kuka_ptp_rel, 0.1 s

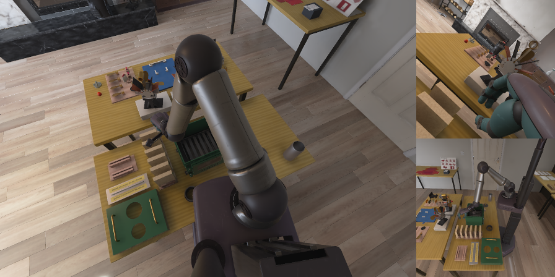R joints -25 55 14 112 13 -42 -17, 495 324 233, 25 15 -96, 82 48 29, 19, tips 15 30 124, 24 64 125, 6 64 125, -10 40 66, -22 39 60. Torso joints 834. Base. Camera 6 146 980, 46 -7 -88, -14 -99 0

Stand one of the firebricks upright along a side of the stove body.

PTP_REL {A1 -3.58, A2 1.39, A3 -3.04, A4 -4.85, A5 10.22, A6 5.16, A7 -5.34}
GRIP(18.8)
